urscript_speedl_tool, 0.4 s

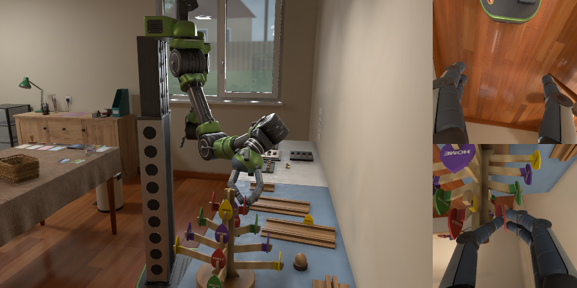R 79 361 827, -10 74 -67, 98 -3 -17, 2, tips 0 -10 144, 12 9 146, -12 8 146. L -154 517 2047, 0 100 0, -100 0 5, 126, tips 0 75 145, 12 -74 147, -12 -74 147. Base. Camera 1404, 0 24 97, 100 0 0

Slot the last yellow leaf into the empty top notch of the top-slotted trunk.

speedl(in_tool([-0.001, 0.006, -0.076, 0.01, 0.00, -0.01]), a=5) # right
rq_move(239) # right
set_thumb([0.000, -0.003, 0.000]) # right
set_index([0.000, 0.008, 0.000]) # right
set_middle([0.000, 0.008, 0.000]) # right
speedl(in_tool([0.000, 0.000, 0.000, 0.00, 0.00, 0.00]), a=5) # left
rq_move(0) # left
set_thumb([0.000, 0.000, 0.000]) # left
set_index([0.000, 0.000, 0.000]) # left
set_middle([0.000, 0.000, 0.000]) # left
set_base([0.000, 0.000, 0.000])
